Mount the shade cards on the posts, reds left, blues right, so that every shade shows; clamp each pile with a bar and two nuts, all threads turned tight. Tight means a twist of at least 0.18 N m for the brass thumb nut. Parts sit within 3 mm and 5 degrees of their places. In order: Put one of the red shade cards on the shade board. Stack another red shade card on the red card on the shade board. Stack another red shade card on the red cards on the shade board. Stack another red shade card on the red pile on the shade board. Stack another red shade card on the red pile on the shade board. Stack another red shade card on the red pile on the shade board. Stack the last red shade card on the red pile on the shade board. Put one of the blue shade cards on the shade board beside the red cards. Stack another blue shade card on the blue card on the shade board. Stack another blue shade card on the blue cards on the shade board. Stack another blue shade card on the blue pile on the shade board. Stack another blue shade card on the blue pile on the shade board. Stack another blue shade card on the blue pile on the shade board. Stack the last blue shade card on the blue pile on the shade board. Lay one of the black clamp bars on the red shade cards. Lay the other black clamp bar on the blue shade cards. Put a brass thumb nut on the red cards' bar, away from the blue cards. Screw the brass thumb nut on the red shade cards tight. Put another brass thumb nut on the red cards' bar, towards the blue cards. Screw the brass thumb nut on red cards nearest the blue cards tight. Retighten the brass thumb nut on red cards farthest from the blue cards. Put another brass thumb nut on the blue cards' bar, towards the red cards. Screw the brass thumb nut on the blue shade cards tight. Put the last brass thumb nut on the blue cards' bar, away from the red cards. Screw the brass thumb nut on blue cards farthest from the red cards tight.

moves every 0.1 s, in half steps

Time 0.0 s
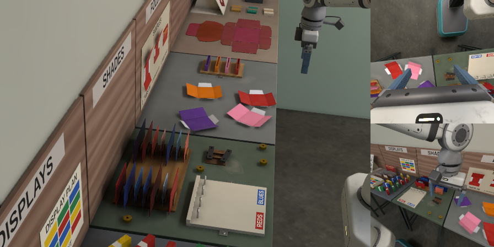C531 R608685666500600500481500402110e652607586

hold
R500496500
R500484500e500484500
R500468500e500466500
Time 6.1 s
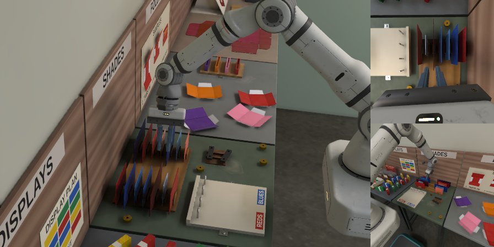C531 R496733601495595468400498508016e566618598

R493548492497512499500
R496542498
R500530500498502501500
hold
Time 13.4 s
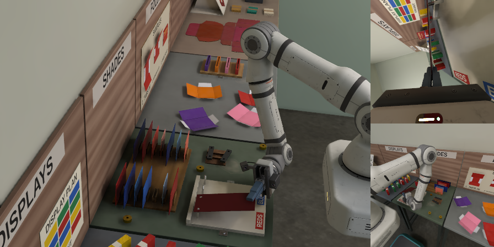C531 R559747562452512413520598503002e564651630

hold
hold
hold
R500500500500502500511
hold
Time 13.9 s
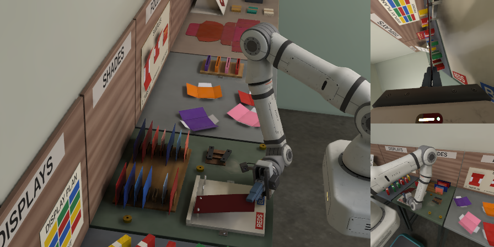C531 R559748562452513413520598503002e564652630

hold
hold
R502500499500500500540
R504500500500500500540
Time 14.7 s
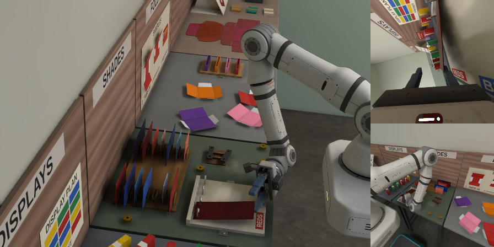C531 R562748561452513413520598503058e565653632

R521500497
R521500497
R518498499501498502460
R512498504505494504460
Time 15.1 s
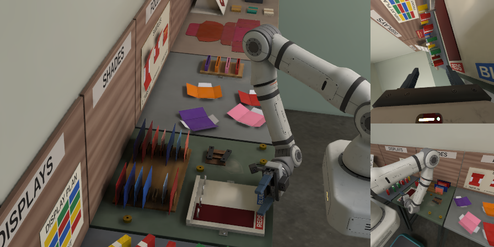C531 R566748561452513413520598503070e567655635

R499496514510488508460
R487492524515484514460
R474488534519480519460
R467488543521476520467
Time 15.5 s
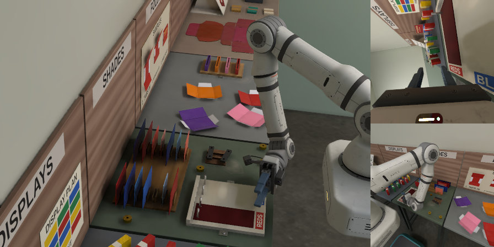C531 R564746566460517410509598515041e569646634

R460486550522476522500
R454486556522476522500
R449486563522476522500
R443486569521478520500
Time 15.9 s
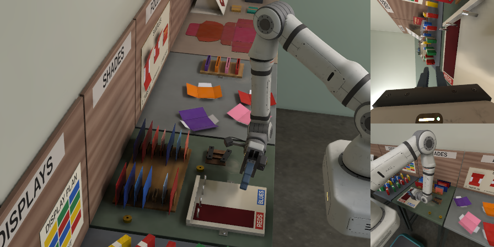C531 R554743577473527408490595531017e572634630

R439486574521478520500
R436486576522476522500
R434486580522478522500
R433486582521478520500
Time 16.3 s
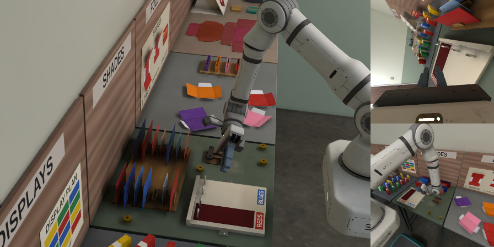C531 R541740593484539409470585542017e574629628

R433486582521478520500
R430488582521478520500
R430488582521478520500
R429490584521478520500
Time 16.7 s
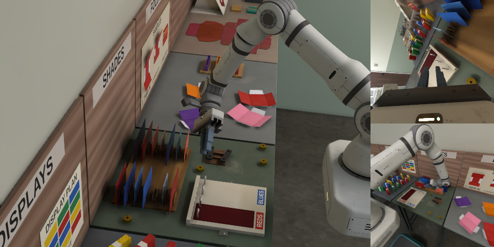C531 R528738609491550414453574547017e573631628

R429492584520478521500
R429492584520478521500
R431494583521478520500
R434494580522478522500
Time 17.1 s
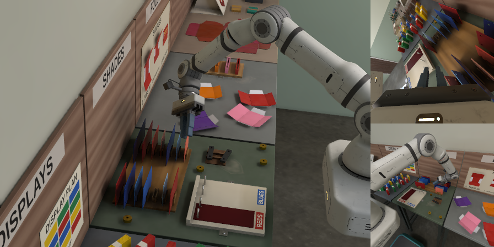C531 R511736630498563422433557548017e569640630

R434496577522478522500
R436498576522478522500
R440502571522478522500
R446504565522476522500
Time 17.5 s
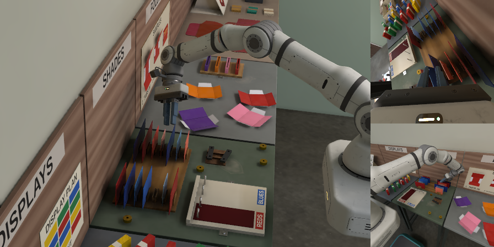C531 R498735646499575433418537543017e565653632

R451506558522476522500
R453508554522476522500
R459512548522478522500
R468514540522478522500
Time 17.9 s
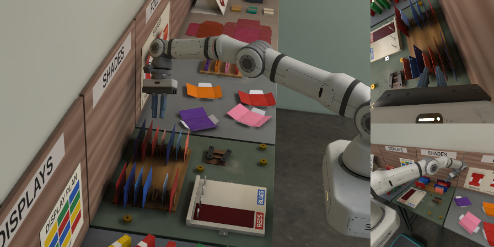C531 R488737657498584446407518532017e562669633

R475516532521478520500
R479522524519478519500
R485532518516484516500
R493544511511490510500
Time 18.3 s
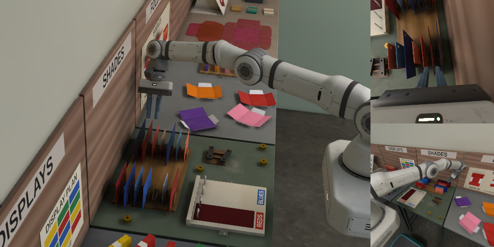C531 R484742663493590458402501519017e562673633

R498542504506494506500
R498536501
R498520501
hold
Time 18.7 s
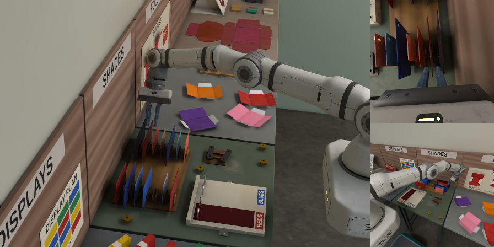C531 R483749663492591460401498516017e561677633

hold
hold
R503520498
R506536499500500500483
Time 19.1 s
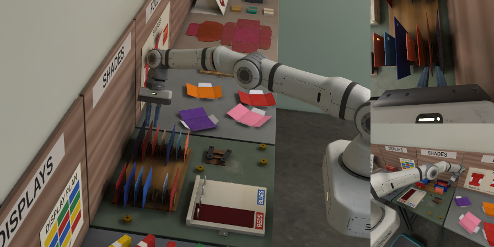C531 R483749664492591460401498516017e561677633

R504530500
hold
hold
hold
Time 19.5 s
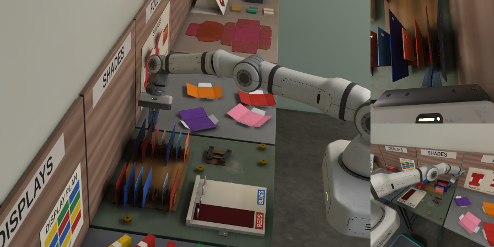C531 R484754663491591460401498516002e561679633

hold
R504496500
R504484500
R504464500
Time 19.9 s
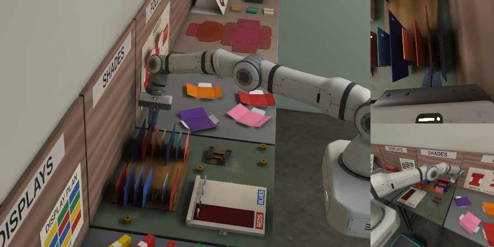C531 R484754663491591460401498517002e561678633

R503432498499500498500
R503410498499502498500
R507412489494506494500
R515424479488510491500
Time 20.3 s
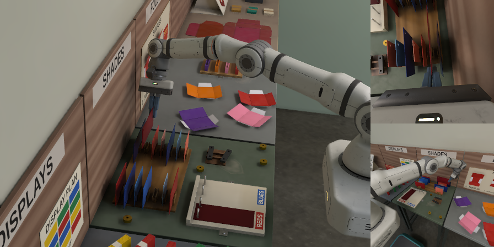C531 R485737663492591459402500519002e562665632

R523442468482518485500
R530454461480522482500
R536466451479524480500
R540472446477524481500
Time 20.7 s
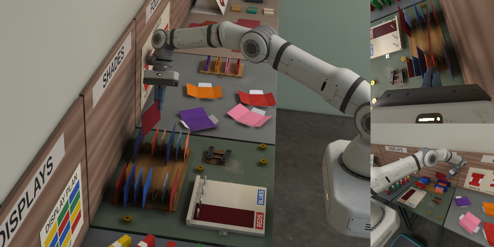C531 R490727654496585447406515532002e564653631

R545478438476524479500
R547482434476524479500
R551488430477524481500
R553492426477522481500
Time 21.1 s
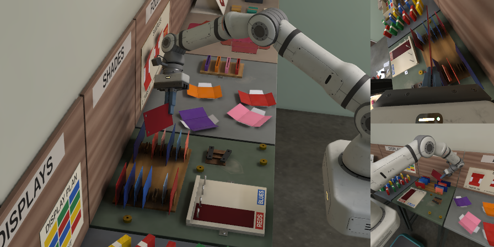C531 R500724640497575434417534544002e569638628

R556498422479522480500
R558502418478524478500
R560504417476524479500
R562508416477524481500
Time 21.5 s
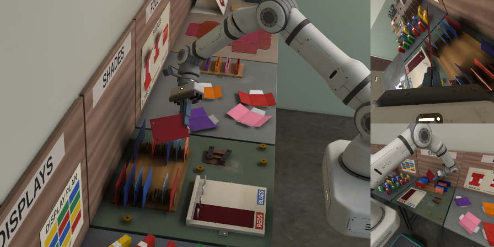C531 R512724623494564423432553550002e573627625

R562512416477524481500
R561514415479522480500
R559516416478522478500
R559520416476524479500
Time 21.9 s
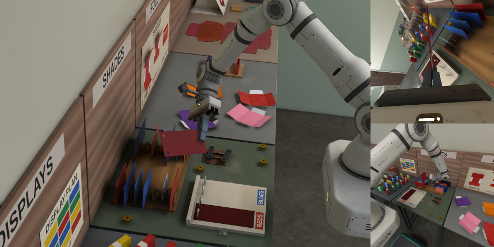C531 R525727605489552415450570550002e576621622

R558522418477524481500
R559520420477524481500
R556522422479522480500
R552524427479522480500
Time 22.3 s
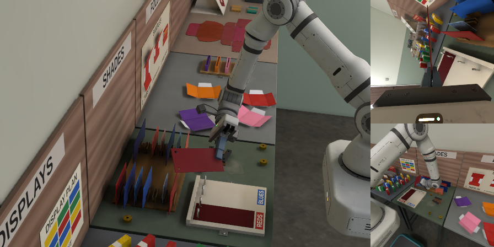C531 R537732588479540410469584544002e575621622

R548524432477524481500
R545522435477524481500
R541522440479524480500
R537522445479524480500
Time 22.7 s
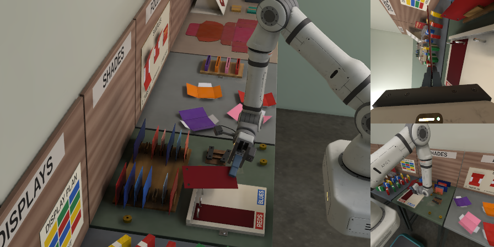C531 R547737574468528410489594533002e571628623

R532520453477524481500
R527518460477522481500
R521516469477522481500
R516514476479524480500
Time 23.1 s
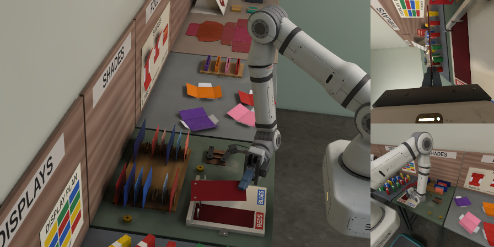C531 R553741565456519412507598517002e566638625

R511516484480522482500
R507518489484518484500
R503516493489510490500
R502510496495506496500
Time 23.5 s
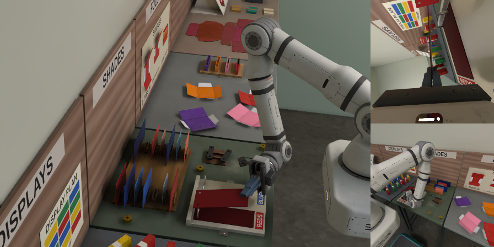C531 R554745563447514417520598504002e563648627

R502506499
hold
hold
hold
R502500499
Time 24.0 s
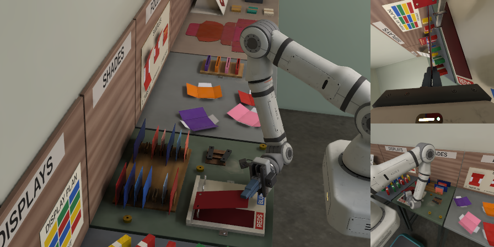C531 R555745563446514417520598503002e563649628

R503502498
R502508499
R500512500
R500514500
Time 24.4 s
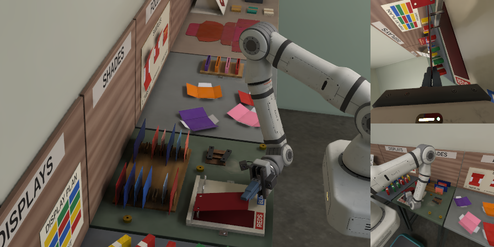C531 R555747562446514417520598503002e563651628

R502514499
R502510499
R500504500
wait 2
R500500500500500500511
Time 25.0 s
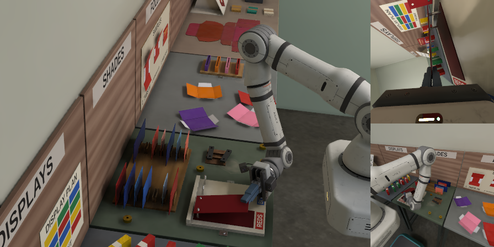C531 R555749562446514417520598503002e562653628

hold
hold
hold
hold
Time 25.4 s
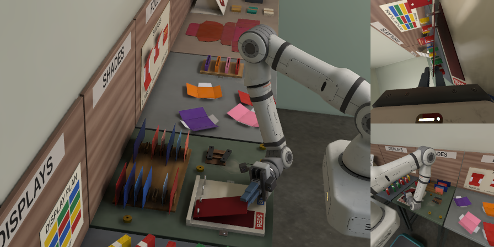C531 R555749562446514417520598503013e562653628

hold
R503500501500500500540
R504500500500500500540
R511498498500500500540
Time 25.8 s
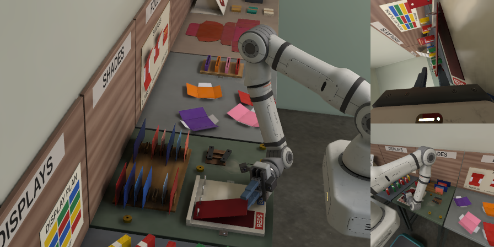C531 R555749562446514417520598503031e562653629

R517498497500500500539
R520500498
R521500497
R523500496
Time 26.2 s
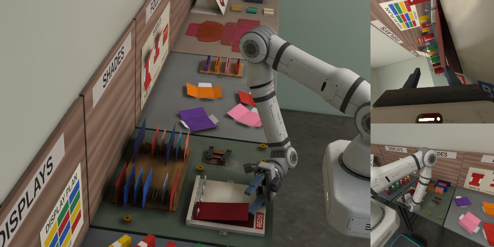C531 R559749562446514417520598503067e564655631

R523498496500498500500
R518498499501496502460
R510496501506492506460
R499494503512488512460
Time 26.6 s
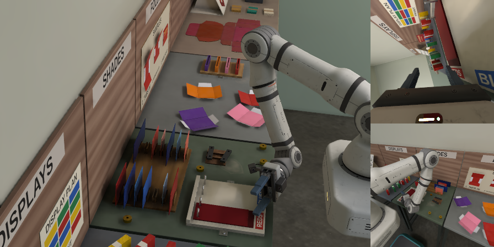C531 R563749561448514416518598505063e565655633

R490492506518482517460
R482488509521476520462
R475488513524476521500
R470488516522476522500
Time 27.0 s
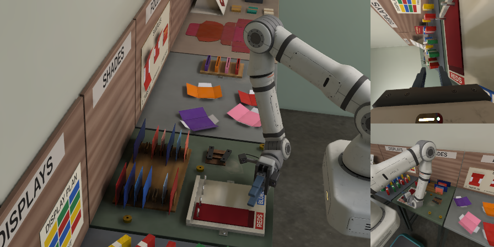C531 R560747563457519412505598519032e566644628

R466488518522476522500
R461488521522476522500
R460488522522476522500
R456488524522476522500
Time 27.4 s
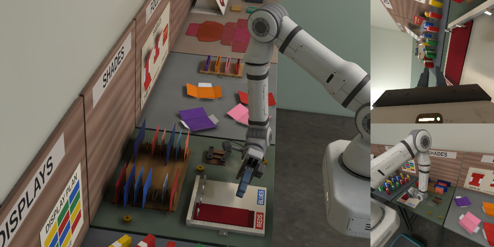C531 R551744567471530409482592536016e567634622

R454488525525476522500
R453488526523474523500
R451488527522476522500
R449490528522476522500
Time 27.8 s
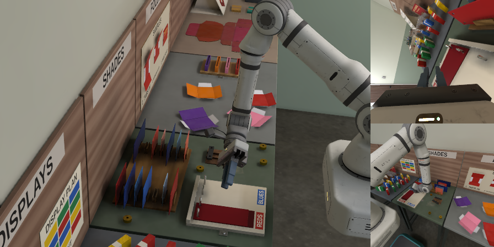C531 R541742573482541411460580545016e568626616

R448490529522476522500
R449490531522476522500
R450492530522476522500
R449494528524476521500
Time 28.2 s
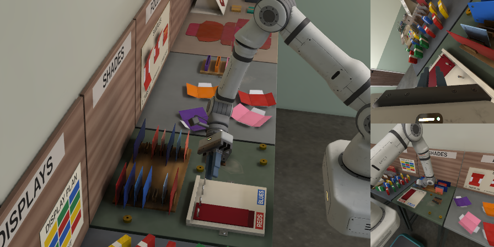C531 R532740579489552415443566548016e568622612

R449494528523476523500
R451494527523476523500
R455496527522476522500
R457496526522476522500
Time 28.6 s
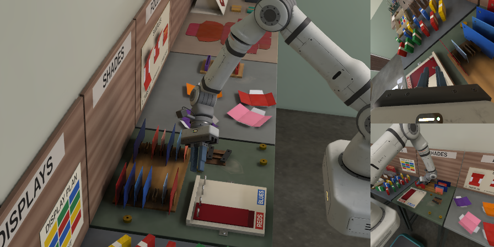C531 R521738584494565424425547546016e568621608

R461498524522476522500
R464500522522476522500
R466502521525476522500
R471502518525476522500
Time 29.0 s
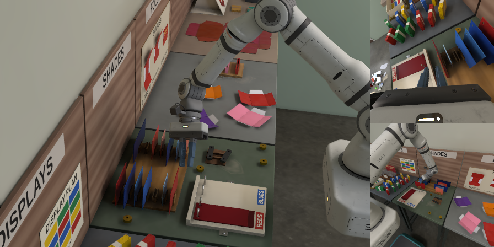C531 R512738590495577437410524536016e567620605

R477504516522476522500
R483508515521476520500
R486512511521478520500
R490522506518482517500
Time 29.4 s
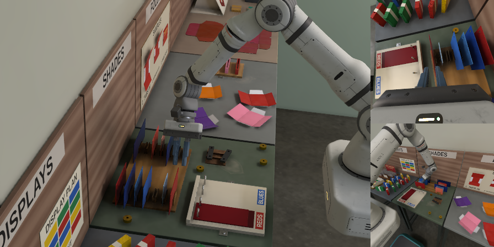C531 R508740593493586449403505522016e567618601

R496538505512488512500
R498544504
R498536501
R500520500
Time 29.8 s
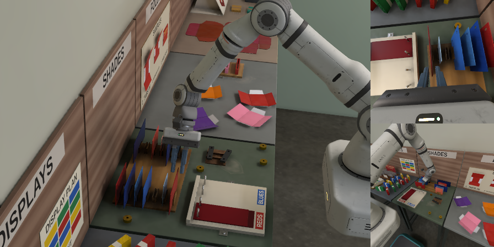C531 R507748594491588453401499516016e564622602

R502508499501500502500
hold
hold
hold
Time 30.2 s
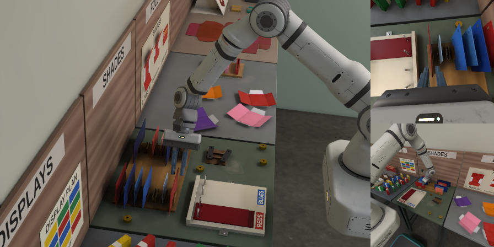C531 R507749593491588453401498516016e564622602

R501518502
R503534501500500500483
R503528501
R500510500
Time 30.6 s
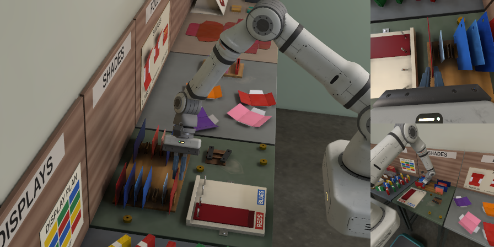C531 R507754594491588453401498516004e562625603

hold
hold
hold
R504498500
R504484500
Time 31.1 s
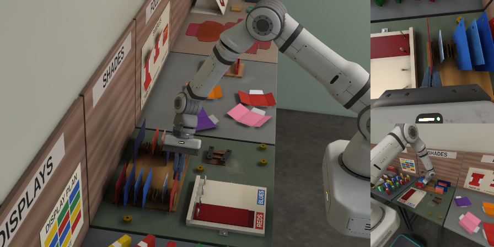C531 R507754594490588454401498517002e562625603

R504464500
R503438498498500497500
R503424498495504496500
R508438493490510492500
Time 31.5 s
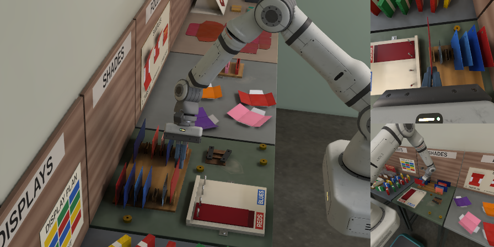C531 R508741593491587452402501519002e566618601

R513460490485518486500
R518480487480522482500
R520488483476524479500
R525496480476526479500
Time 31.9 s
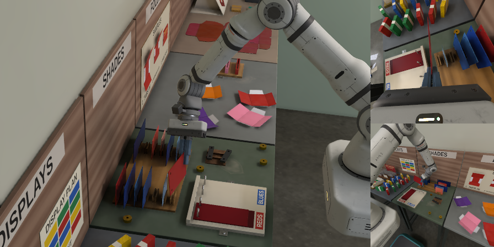C531 R512737590494580440407518533002e568617603

R529498478476526479500
R531498477476526479500
R532498476478524478500
R536500474478524478500
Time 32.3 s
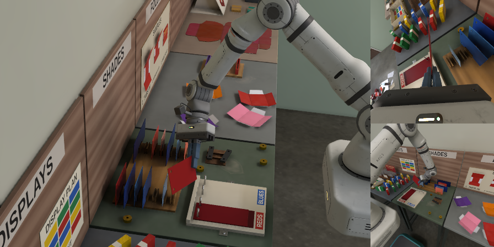C531 R518737585493570429419538545002e569618605

R537500473477526481500
R538500475476526479500
R538502475476524479500
R537504473476524479500
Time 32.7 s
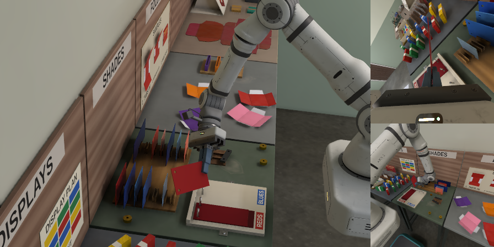C531 R526737579488558419435557550002e569619609

R539504472478524478500
R540504474478524478500
R540504474477526481500
R538506475476526479500
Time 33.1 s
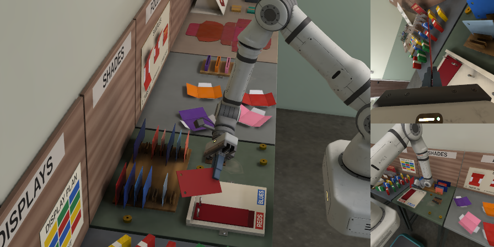C531 R534738574482547414452572550002e569622612

R537506476478524478500
R534506475478524478500
R534506475477526481500
R533506478477526481500
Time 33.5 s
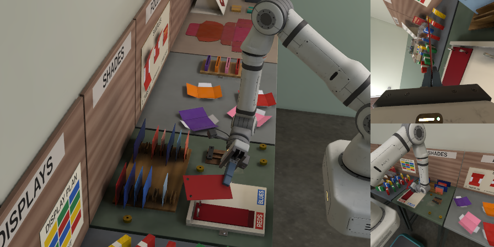C531 R542740569470534411475587542002e568626616

R531508481476524479500
R526508482476524479500
R523508484478524478500
R521508488478526478500
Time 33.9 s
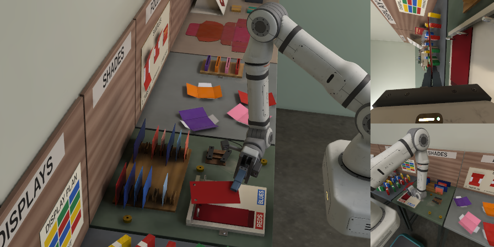C531 R547741565458525412497596529002e566633620

R517508490478526478500
R514508492477524481500
R509508492477524481500
R506512494480522482500
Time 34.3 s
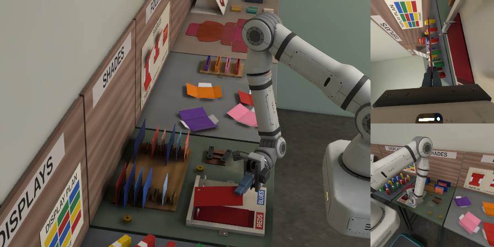C531 R550743563446517418515598511002e563642624

R505514497484518484500
R502512499489512490500
R500510500494506494500
R500506500
